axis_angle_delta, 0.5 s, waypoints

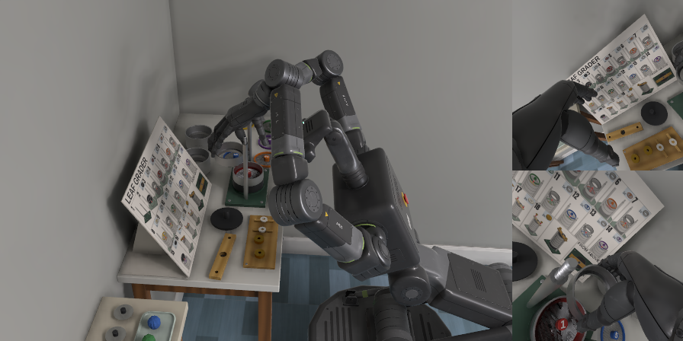R 543 -175 145, 0 0 -100, 99 15 0, 95, tips 16 -7 124, 21 102 125, 3 102 125, -13 98 122, -28 96 107. L 477 71 350, 0 0 -100, -100 0 0, 96, tips 15 12 123, 21 -106 124, 4 -106 125, -13 -107 122, -28 -104 102. Base. Camera 343 1272 1132, 7 -81 -59, -100 -8 0

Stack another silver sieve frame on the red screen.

right position: -5.4 0.4 -2.3; rotation: -0.08 0.96 -0.28 0.3; gripper: 7.9; thumb: -0.2 5.1 -0.2; index: -0.2 -2.8 0.3; middle: 0.1 -2.1 -0.1; ring: 0.2 -0.7 0.1; little: 0.0 0.0 0.0
left position: 0.0 -0.1 0.0
base: 0.0 0.0 0.0
